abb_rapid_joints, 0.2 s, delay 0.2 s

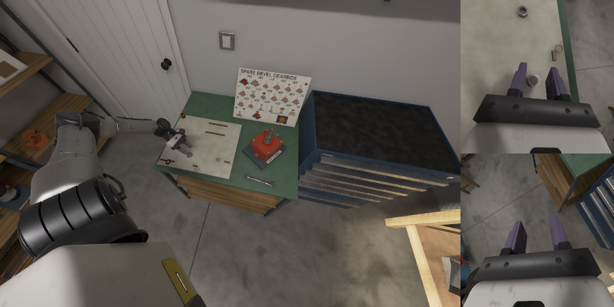R joints 58 73 -64 92 -52 85 -91, 448 -392 1153, -19 71 -68, 97 26 0, 44. L joints -13 75 -30 77 146 -54 59, 311 537 900, 27 -69 -67, -93 -36 0, 36. Torso joints 583. Base. Head 49 61. Camera 203 50 1634, 32 37 -87, 75 -66 0
T_ROB_R: MoveAbsJ [57.7,73.0,-63.6,92.5,-51.7,85.3,-91.3], vmax, fine, tool0;
T_ROB_R: g_MoveTo 43.5;
T_ROB_L: MoveAbsJ [-12.9,75.2,-29.6,76.5,146.2,-53.9,59.4], vmax, fine, tool0;
T_ROB_L: g_MoveTo 36.3;
Set_torso [582.8];
Set_base [0.0,0.0,0.0];
Set_head [48.9,60.8];

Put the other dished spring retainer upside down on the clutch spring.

T_ROB_L: MoveAbsJ [-9.4,70.2,-31.0,71.0,142.4,-56.0,58.7], vmax, fine, tool0;
Set_base [0.1,0.0,0.0];
